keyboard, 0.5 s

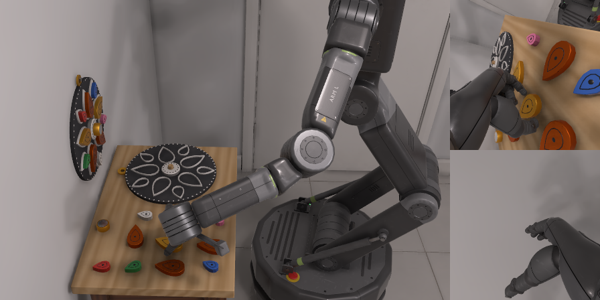R -152 374 1486, -80 20 -56, -59 -11 80, 96, tips 15 -12 123, 21 106 124, 4 106 125, -13 107 122, -28 104 102. L -123 907 824, -40 91 13, -29 0 -96, 31, tips 15 -14 124, 15 -78 125, 6 -44 74, -10 -40 66, -22 -39 59. Base. Camera 1685, 0 61 79, 100 0 0

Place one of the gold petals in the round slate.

L> f2 x12 thumb 0 -7 -1 index 0 8 0
